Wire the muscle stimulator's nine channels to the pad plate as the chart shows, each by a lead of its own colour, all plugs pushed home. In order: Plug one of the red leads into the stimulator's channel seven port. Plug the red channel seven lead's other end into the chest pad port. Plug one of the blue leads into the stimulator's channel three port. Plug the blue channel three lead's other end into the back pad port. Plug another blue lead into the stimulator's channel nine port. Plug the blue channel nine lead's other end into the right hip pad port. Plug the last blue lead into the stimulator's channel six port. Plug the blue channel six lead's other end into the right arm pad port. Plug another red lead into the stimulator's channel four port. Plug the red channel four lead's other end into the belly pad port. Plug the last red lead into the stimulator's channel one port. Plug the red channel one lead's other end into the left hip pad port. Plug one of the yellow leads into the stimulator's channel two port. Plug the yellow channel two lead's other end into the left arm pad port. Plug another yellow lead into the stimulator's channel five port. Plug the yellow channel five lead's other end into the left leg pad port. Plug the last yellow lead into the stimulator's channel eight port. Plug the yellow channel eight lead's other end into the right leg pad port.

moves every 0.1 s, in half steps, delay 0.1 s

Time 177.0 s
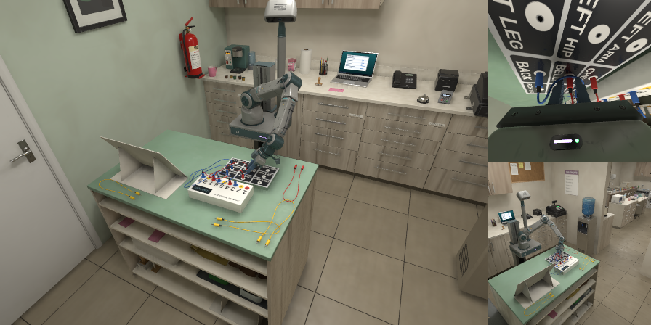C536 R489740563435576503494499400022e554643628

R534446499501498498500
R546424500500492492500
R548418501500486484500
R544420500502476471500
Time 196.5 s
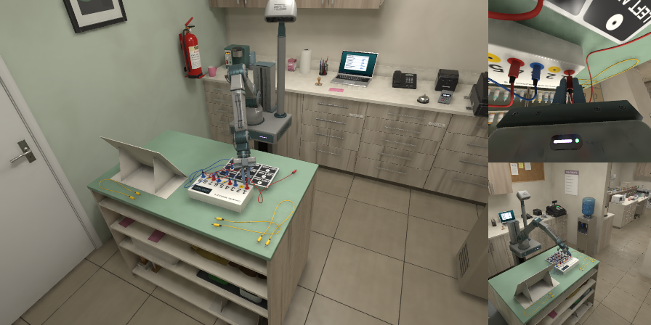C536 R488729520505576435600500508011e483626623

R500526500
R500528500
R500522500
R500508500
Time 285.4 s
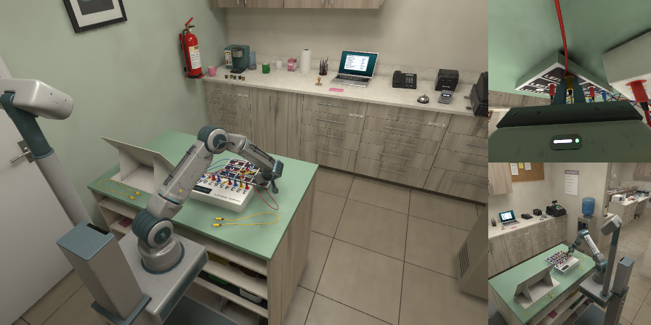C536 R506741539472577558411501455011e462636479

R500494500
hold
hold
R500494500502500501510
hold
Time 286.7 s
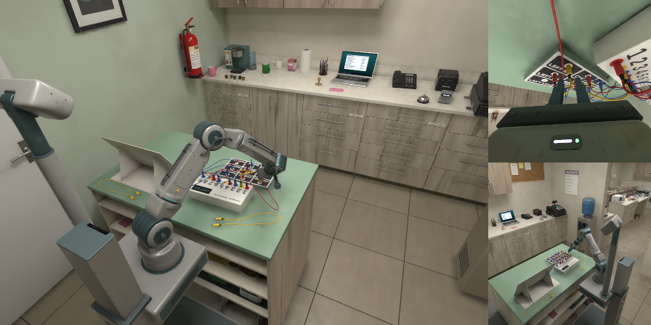C536 R510725531470577556408493462021e460628473

R513428462476530535500e490484491
R507434460475532537500e491486495
R497446460473534536503
R486460454473534536500
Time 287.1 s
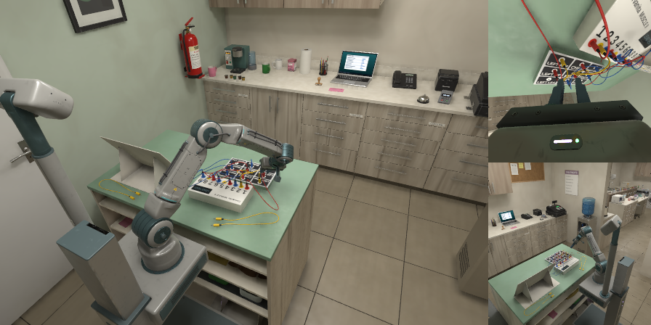C536 R511711523463578551407465486023e458625471

R474478451471534536500
R465494453471534536500
R457506453469534535500
R448516448470534533500
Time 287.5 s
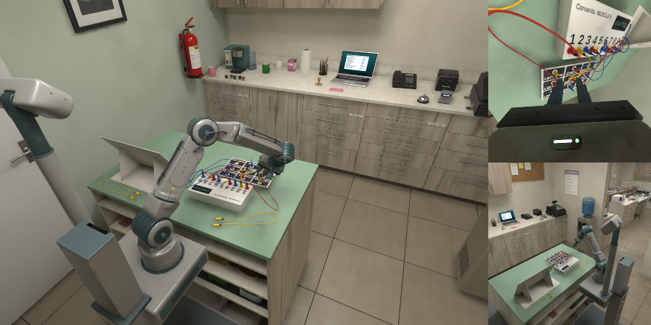C536 R505709513456577546419444517024e455621469

R443520444468534533500
R441520442468532533500
R441520442466532532500e481492503
R443520443467532530500e480492505
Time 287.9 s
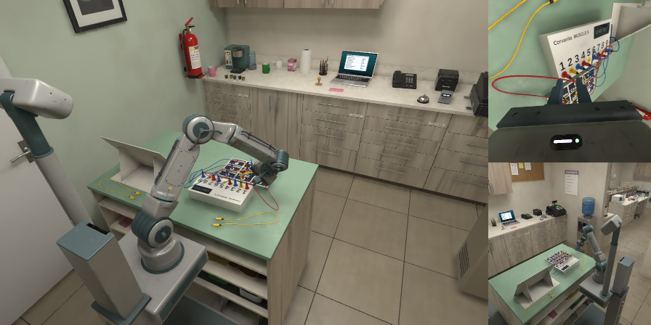C536 R493713502448576540441434547024e451618468

R443520444465532530503
R445520445465532530500
R448520448463532529500
R453520454463530527500
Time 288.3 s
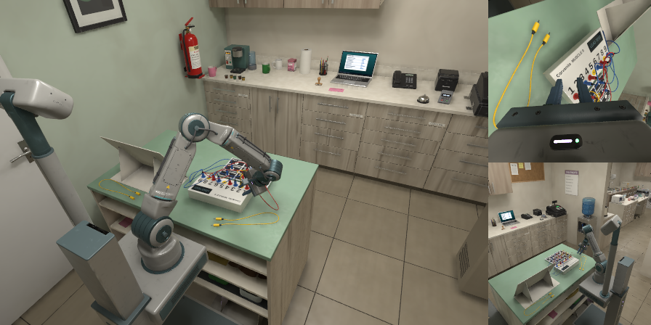C536 R482717491442573535468439573027e448617469

R459520460461530527500
R466522466461530527500
R463530463459530526500e503522528
R451544453459530526500e505528533
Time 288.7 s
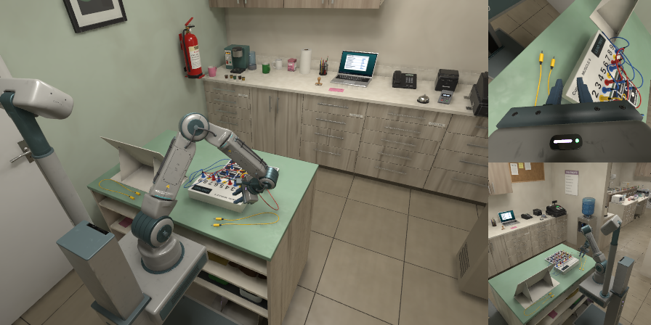C536 R474722484435570529495458591027e448619472

R446558448458530524500e511536536
R450566449458530524500e518544538
R458566457461526522500
R466562466464524519500
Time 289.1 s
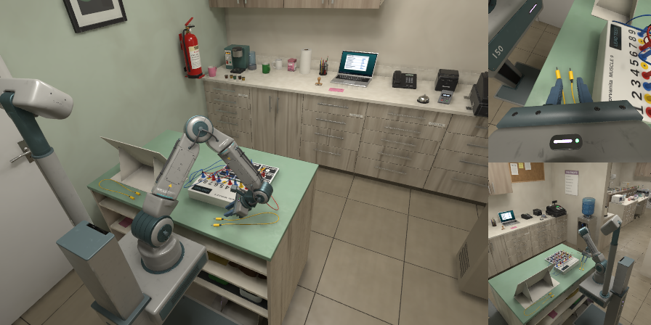C536 R464734474429566524520486597027e452628480

R477546477471518513500
R489524489
R497506497495502503500
hold
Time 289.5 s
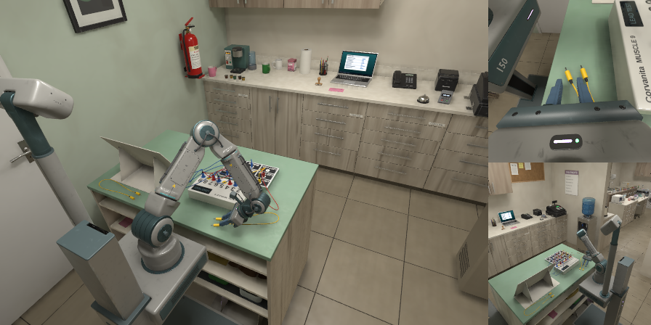C536 R461740471426564522528500596027e454633483

hold
R482508505
R464518509501498498500
R458524509
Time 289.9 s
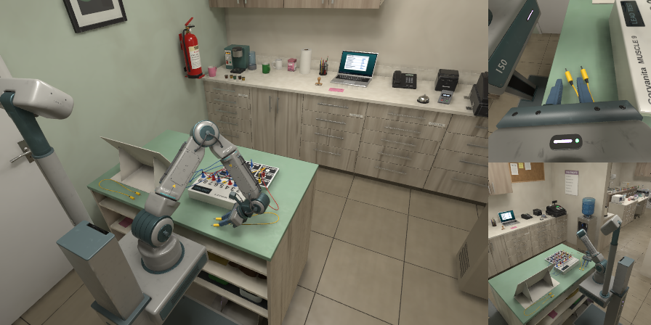C536 R457742472426564521528500596027e453634484

R469524506
R482526503
R491526502e506524514
R498518499
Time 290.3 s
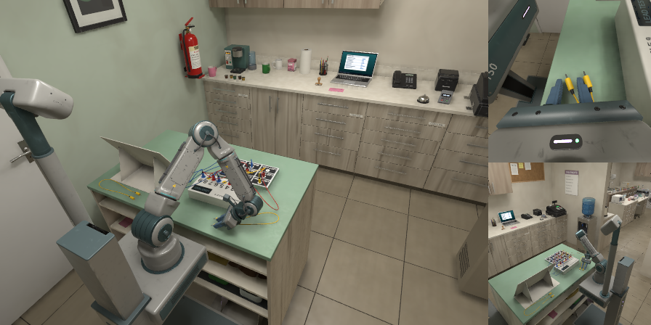C536 R453747473426564521528500596027e453636487

hold
hold
R500500500500500500472
hold
